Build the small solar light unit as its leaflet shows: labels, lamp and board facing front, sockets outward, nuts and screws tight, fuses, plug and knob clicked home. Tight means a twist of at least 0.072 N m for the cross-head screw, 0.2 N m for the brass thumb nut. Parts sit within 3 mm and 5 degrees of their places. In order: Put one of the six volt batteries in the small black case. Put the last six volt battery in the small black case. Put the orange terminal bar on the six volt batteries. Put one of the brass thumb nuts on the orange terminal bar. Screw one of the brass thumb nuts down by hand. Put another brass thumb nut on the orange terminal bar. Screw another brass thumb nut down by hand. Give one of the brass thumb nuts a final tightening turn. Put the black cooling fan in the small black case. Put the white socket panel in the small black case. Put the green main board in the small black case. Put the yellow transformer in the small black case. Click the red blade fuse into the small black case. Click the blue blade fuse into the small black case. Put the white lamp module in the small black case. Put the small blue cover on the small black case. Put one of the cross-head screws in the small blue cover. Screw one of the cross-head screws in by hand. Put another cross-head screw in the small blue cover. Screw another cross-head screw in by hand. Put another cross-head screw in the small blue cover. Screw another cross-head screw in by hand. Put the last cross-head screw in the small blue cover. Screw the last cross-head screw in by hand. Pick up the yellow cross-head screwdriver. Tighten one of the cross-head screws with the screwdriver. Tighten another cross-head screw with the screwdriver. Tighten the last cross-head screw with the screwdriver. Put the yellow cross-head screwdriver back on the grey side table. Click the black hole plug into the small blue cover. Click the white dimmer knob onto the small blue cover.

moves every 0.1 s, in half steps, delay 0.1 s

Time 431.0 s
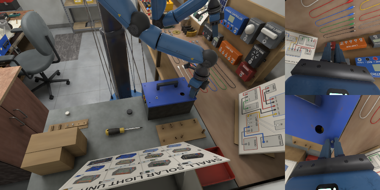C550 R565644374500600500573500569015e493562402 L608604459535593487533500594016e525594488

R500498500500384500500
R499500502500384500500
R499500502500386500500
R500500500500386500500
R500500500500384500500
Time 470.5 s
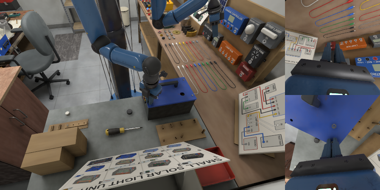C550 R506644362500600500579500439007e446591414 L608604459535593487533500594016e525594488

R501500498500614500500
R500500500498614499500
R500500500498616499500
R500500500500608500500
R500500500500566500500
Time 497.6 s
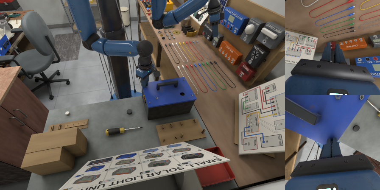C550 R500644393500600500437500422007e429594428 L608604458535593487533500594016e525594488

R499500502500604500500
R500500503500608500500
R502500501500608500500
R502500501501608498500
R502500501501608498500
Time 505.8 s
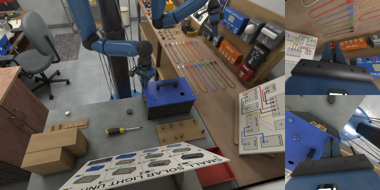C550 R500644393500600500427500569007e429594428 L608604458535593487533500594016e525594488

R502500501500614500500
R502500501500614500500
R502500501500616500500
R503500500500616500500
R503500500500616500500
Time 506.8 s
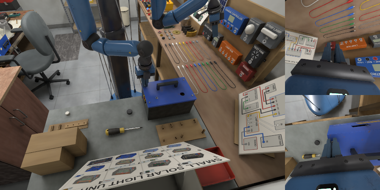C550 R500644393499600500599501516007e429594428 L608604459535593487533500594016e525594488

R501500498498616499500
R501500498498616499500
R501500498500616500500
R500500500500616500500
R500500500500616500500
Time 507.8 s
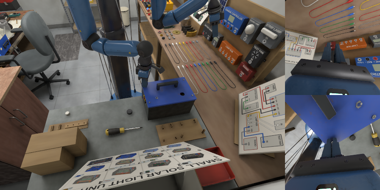C550 R500644393500600500475500403007e429594428 L608604459535593487533500594016e525594488

R500500500500500500500
hold
R500500500500500500510
R500500500500500500508
hold
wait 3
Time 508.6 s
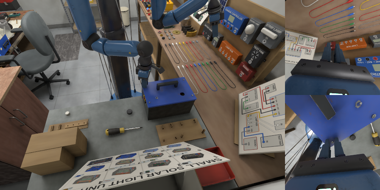C550 R500644393500600500475500403017e429594428 L608604459535593487533500594016e525594488

R500496500
R498482499500498500500
R497466497500494500500
R493454489500480500500
R490450481500464500531
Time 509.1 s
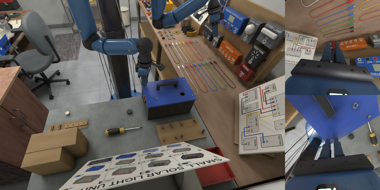C550 R500639392500600500479500402015e429594428 L608604459535593487533500594016e525594488

R482462469500440503500
R474482460500420503500
R474502454500412503500
R472516453500410503500
R472526453502408501500
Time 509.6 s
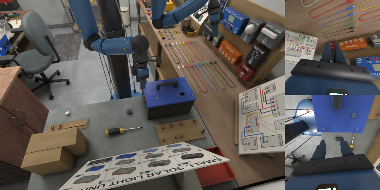C550 R495633383499600500537500407046e431594427 L608604459535593487533500594016e525594488

R472532453502406501500
R472538453499406502500
R472542453499406502500
R472542453502408501500
R472540453502408501500
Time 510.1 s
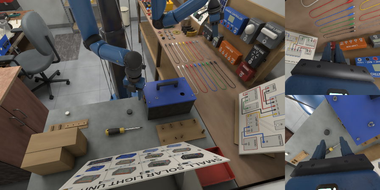C550 R486644369498600500598502480046e432594426 L608604459535593487533500594016e525594488

R472542453500406503500
R472542453500406503500
R472542453503408503500
R472542453503408503500
R472540453502406501500
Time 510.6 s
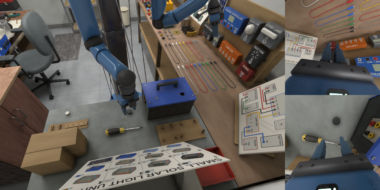C550 R478656355496600500577503564046e434594421 L608604459535593487533500594016e525594488

R474540454502408501500
R475538455503414503500
R476536461503420503500
R480528468502434501500
R485522474502450501500
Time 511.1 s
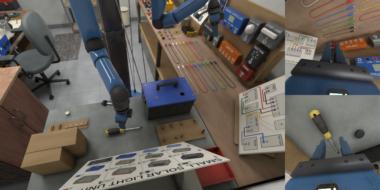C550 R472666344495600500512501599046e437592413 L608604459535593487533500594016e525594488

R489514482500466500500
R495506490499480502500
R497502497499490502500
hold
R500500500
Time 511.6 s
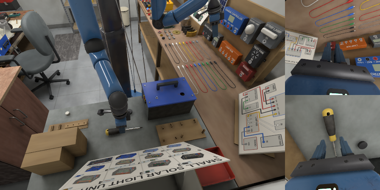C550 R469670340495600499481500598046e438592410 L608604459535593487533500594016e525594488

hold
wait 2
R497510500
R496524502
R497532500
R497534500
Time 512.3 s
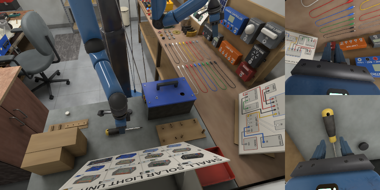C550 R469671339495600499482500598046e438592409 L608604459535593487533500594016e525594488

R497530500
R498520499
R498508499
R500502500
hold
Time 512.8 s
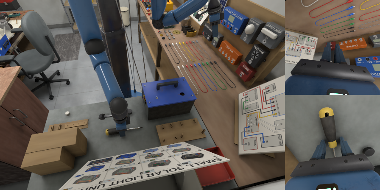C550 R468679339495600499482500598046e439591407 L608604458535593487533500594016e525594488

R500500500500500500460
R500500500500500500460
R500500500500500500460
R500500500500500500460
R500500500500500500472
hold
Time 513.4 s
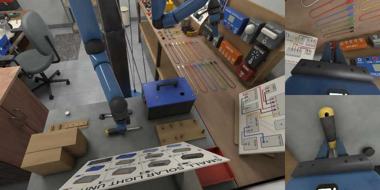C550 R468679339495600499482500598027e440591407 L608604459535593487533500594016e525594488

hold
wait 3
R502484501501502498500 L495500488501506498534
R503464503501504498500 L491502471502516494500
R509440505502512494500 L482504448503528490500
R521420510505522488500 L471504426505540485500
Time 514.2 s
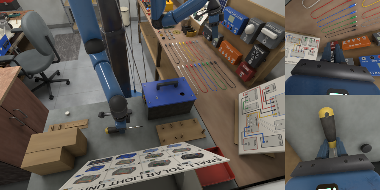C550 R469674340496600500485500599026e439591409 L607604454537592485541498591016e524594488

R540408518513540479500 L457504408504550483500
R557406525519556472500 L444504400504558480500
R569416530527568468500 L435502397504560477500
R576426534535574465500 L428500402502560476500
R581436535544576467500 L420500409499560476500
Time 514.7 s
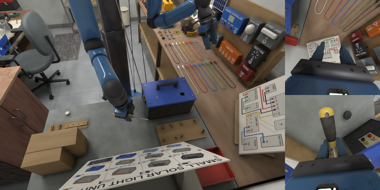C550 R481652345518598509525486596026e437592412 L595605430542586471575484564050e516594492

R581444535549574471500 L414498413499560476500
R579448533555570473500 L407496421499560476500
R578450535560566472500 L402494427498560475500
R578450535565562476500 L397492436496560473500
R576452534569558480500 L390492444495558475500
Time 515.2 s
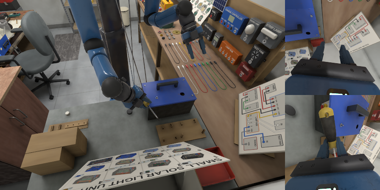C550 R505635355559576527567435535026e437592412 L567604405538575446591460509050e512593501

R572454530568548482500 L387490454492558475500
R562458526564540484500 L386488461492556475500
R550466522554530489500 L388490468492554475500
R538474517543522492500 L390492472491552477500
R525480511529514493500 L404500471490546481500
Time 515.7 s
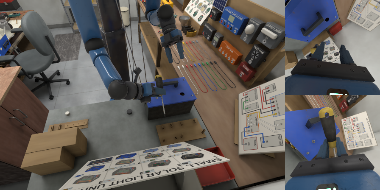C550 R522624362580547536559426467026e438592412 L536602394521564426572438468050e514592511

R515488507518508497500 L424510466490538484500
R507496504510504498500 L451518461493524489500
L476524461497512495500
L492520469498506499500
L498512480
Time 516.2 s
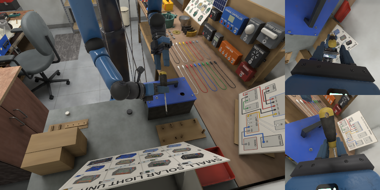C550 R525622364583541537554429455026e438592412 L522606385509558419555429456050e517592510

L501506490
hold
L502500501
R500498500
L500500500
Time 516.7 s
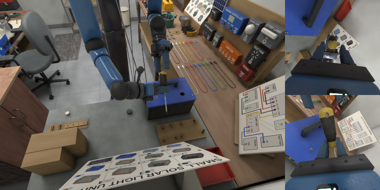C550 R525622364583541537555429455026e438592412 L522608382508557418555429456050e517592508

hold
L500500497
L500508487
L501516474
L503524466
L504526461
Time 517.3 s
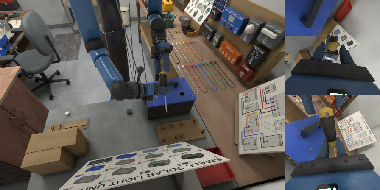C550 R525622364583541537555429455026e438592412 L522610379508557419555429456050e517593505

L505526460
L504526461
L503522469
L501516477
L499508489
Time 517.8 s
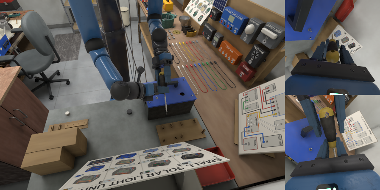C550 R525622363583541537555429455026e438592412 L523617368508557419555429456050e517594496

hold
hold
L502500501500500500460
L502500501500500500460
L500500500500500500460
L500500500500500500460
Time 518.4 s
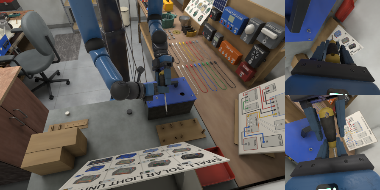C550 R525622364583541537555429455026e438592412 L523618367508557419555429456043e517594494

L499500502500500500490
L499500502500500500490
L500498500500500500490
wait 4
L499500502
hold
hold
hold
R500500500500500500520
hold
hold
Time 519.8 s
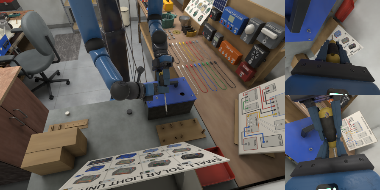C550 R525622364583541537555429455026e438592412 L523618367509557419555429456033e517594494

hold
hold
L500498500
R497498500
R487492494
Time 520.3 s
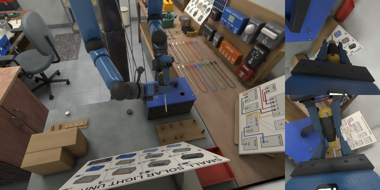C550 R525622364583541537555429455046e438592412 L523618367508557419555429456033e517594494

R469484487
R444474476
R427464469
R425462468
R434468470
